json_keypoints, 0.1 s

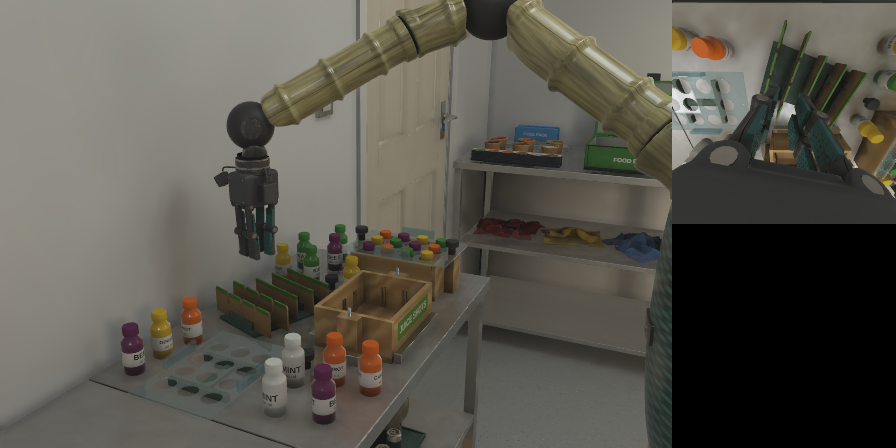R 864 -221 982, -1 1 -100, -42 -91 -1, 24. Base. Camera 316 844 1399, 33 -90 -30, -94 -34 -1
{"arm": {"points": [864.9, -222.0, 1102.1, 873.2, -201.0, 982.2, 855.0, -240.9, 982.0]}, "base": [0.0, 0.0, 0.000]}

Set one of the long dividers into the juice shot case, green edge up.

{"arm": {"points": [872.3, -229.7, 1056.7, 881.3, -208.9, 936.8, 861.7, -248.1, 936.6]}}
